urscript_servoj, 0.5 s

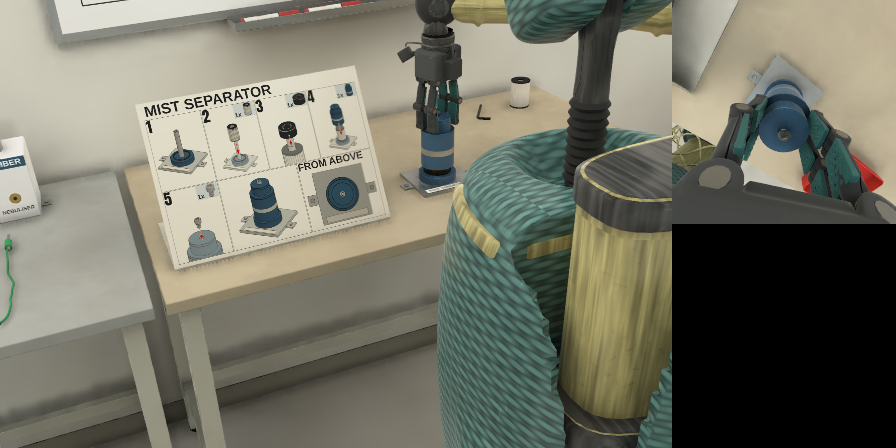R joints 115 43 82 109 110 93 -136, 676 -136 141, 1 0 -100, 36 -93 1, 49. Torso joints 420. Base. Camera -585 515 700, 83 -27 -49, -35 -94 -6
servoj([2.0144, 0.7567, 1.4236, 1.8976, 1.9127, 1.6203, -2.3805])
rq_move(143)
set_torso([0.420])
set_base([0.000, 0.000, 0.0000])

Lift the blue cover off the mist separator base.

servoj([2.0879, 0.7429, 1.4808, 1.8361, 1.9971, 1.7194, -2.3895])
rq_move(173)
set_torso([0.422])
set_base([0.000, 0.000, -0.0001])
